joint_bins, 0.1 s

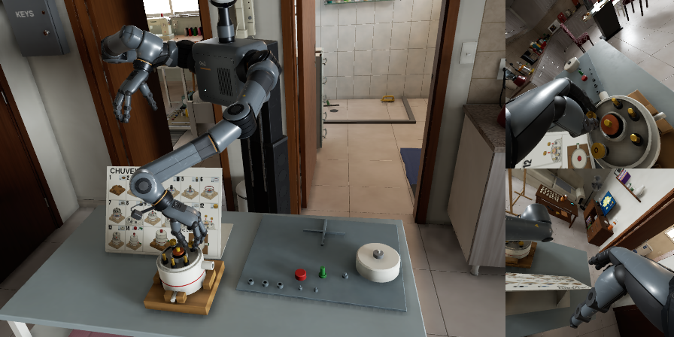R joints 93 48 -59 104 -111 94 -108, 506 24 1291, 0 0 -100, 100 0 0, 96, tips 17 -13 122, 29 106 123, 6 107 125, -18 107 121. L joints 63 37 -68 50 60 -107 149, 636 365 997, 0 0 -100, 58 -81 0, 14, tips 17 -32 124, 25 -61 125, 6 -63 125, -13 -40 66. Torso joints 805. Camera 1138 1142 1717, -63 -61 -48, -66 74 -8

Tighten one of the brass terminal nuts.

128 128 128 128 128 128 128 255 128 128 128 128 128 128 128 128 128 128 128 128 125 135 127 143 124 131 121 0 128 128 128 128 128 128 128 129 128 128 128 128 128
